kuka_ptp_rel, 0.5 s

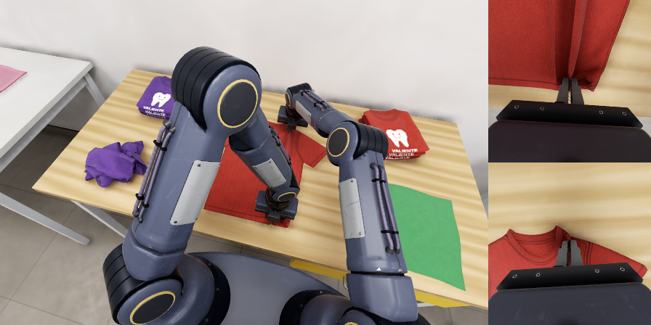R joints -15 83 2 35 -32 55 30, 711 -10 838, 27 0 -96, -1 -100 0, 4. L joints -39 53 -5 118 -31 24 64, 327 -5 839, 0 0 -100, -1 -100 0, 4. Torso joints 549. Base. Head 14 56. Camera 43 17 1551, 54 13 -83, 24 -97 0

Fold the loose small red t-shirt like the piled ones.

R: PTP_REL {A1 -2.63, A2 -4.94, A3 0.51, A4 1.73, A5 1.00, A6 3.33, A7 0.91}
R: GRIP(0.0)
L: PTP_REL {A1 1.19, A2 -10.77, A3 2.58, A4 3.10, A5 2.39, A6 7.94, A7 -3.41}
L: GRIP(4.1)
